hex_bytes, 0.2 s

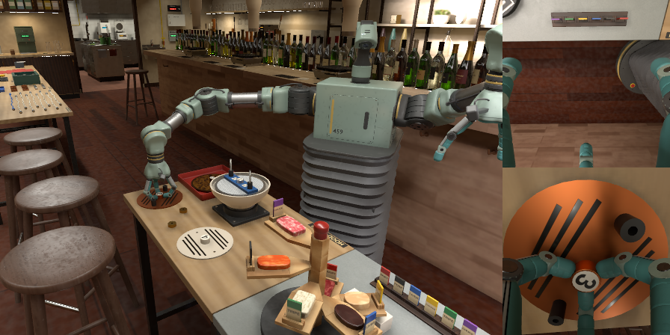R -347 626 1248, 0 100 0, -100 0 7, 24, tips 0 -21 132, 17 10 132, -17 10 132. L 481 270 706, 0 100 0, -89 0 46, 142, tips 0 82 147, 71 -41 147, -71 -41 147. Base. Camera 1411, 0 37 93, 100 0 0

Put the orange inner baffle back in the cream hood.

804807711800800800EEE800800800800800800800800800800800800800800800000800800800800800800800800800800800800
